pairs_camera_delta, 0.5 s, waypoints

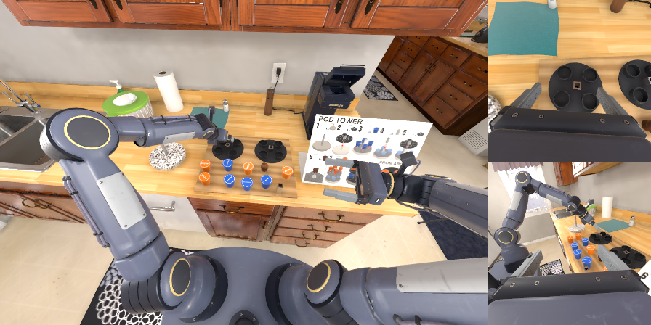R 244 38 467, -93 -14 35, 35 -68 65, 110. L -115 -118 783, 14 3 99, 97 17 -14, 110. Base. Camera 1548, 0 -63 -77

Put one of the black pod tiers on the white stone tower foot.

R: position x=+0 y=+0 z=+0 rotation rx=+0.1 ry=+0.0 rz=+0.0 | L: position x=+0 y=+0 z=-1 | base forward=+3 left=+2 turn_left=-1.1
